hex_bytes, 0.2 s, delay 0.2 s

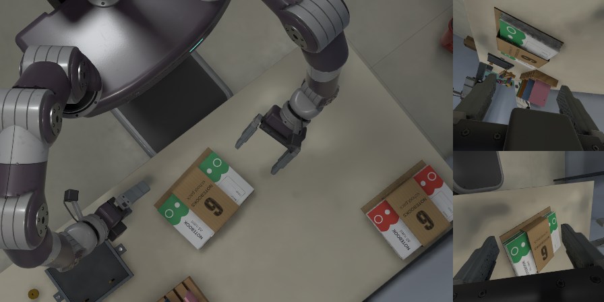R -215 1241 22, 51 71 49, 52 -70 49, 94. L 77 1225 125, -55 60 -58, 80 21 -56, 94. Base. Camera 1362, 0 99 11, 100 0 0

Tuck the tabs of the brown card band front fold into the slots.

done
